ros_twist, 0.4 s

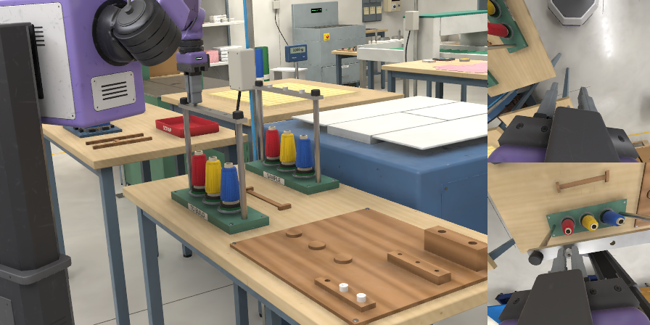R 496 24 286, 0 0 -100, -42 -91 1, 14. L 360 330 361, 0 0 -100, -58 81 0, 41. Base. Camera -784 -1088 534, 77 58 -25, 59 -81 -6

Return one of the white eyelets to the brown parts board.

right_twist: {linear: {x: -0.073, y: -0.152, z: 0.057}, angular: {x: 0.00, y: 0.00, z: 0.00}}
right_gripper: {position: 0.000}
left_twist: {linear: {x: 0.000, y: 0.000, z: 0.000}, angular: {x: 0.00, y: 0.00, z: 0.00}}
left_gripper: {position: 0.041}
cmd_vel: {linear: {x: 0.000, y: 0.000}, angular: {z: 0.000}}
